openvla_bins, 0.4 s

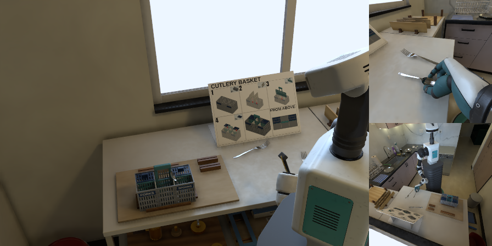R 454 243 1570, -6 31 95, 98 -16 11, 12, tips 16 27 124, 15 64 125, 7 43 65, -10 41 57, -21 41 52. Base. Camera 1129, -7 -82 -56

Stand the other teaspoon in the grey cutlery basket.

103 110 113 108 97 93 0 127 122 130 127 134 130 128 129 127 128 129 127 128 129 127 128 128 128
